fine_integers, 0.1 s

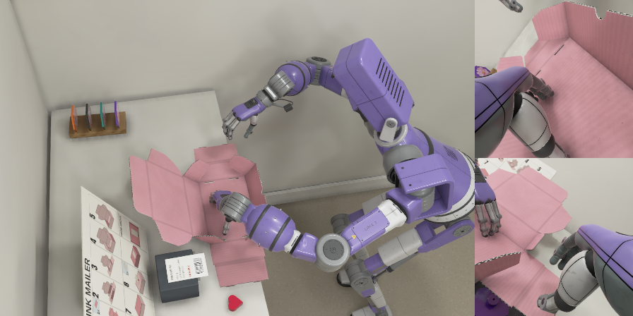R 540 -210 102, 32 17 -93, 91 23 35, 50, tips 15 14 125, 21 79 125, 4 79 125, -12 80 122. L 634 50 15, 22 -2 -98, 0 100 -2, 96, tips 15 12 122, 21 -103 125, 4 -106 125, -12 -107 122. Base. Camera 770 1111 1559, -11 -64 -76, -99 16 1
54026,-20956,10200,17863,23404,4985,4955,1537,1447,12461,2121,7882,12482,383,7923,12471,-1227,8038,12182,63359,4967,1458,-107,29240,-338,9600,1493,1248,12242,2100,-10267,12511,417,-10647,12521,-1241,-10666,12193,0,0,0

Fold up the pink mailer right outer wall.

54086,-21933,8400,17262,22065,6177,5028,1537,1426,12483,2119,7959,12475,381,7968,12464,-1230,8024,12180,63369,5147,261,-107,29318,-223,8710,1683,756,12340,2185,-9129,12772,390,-10681,12528,-1239,-10673,12192,9,-11,0
